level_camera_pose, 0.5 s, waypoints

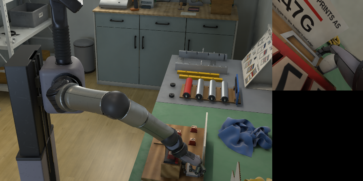R 223 918 1074, 2 100 7, 98 0 -21, 41, tips 13 14 104, 19 68 105, 5 68 105, -8 34 52. Base. Camera 951, 0 46 89, 100 0 0
R556729519502600507598500479041t500500500i500500500m500500500r500500500 B500500500

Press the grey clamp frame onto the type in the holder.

R556723518502600507598500479026t500515497i499492499m500489498r500500497
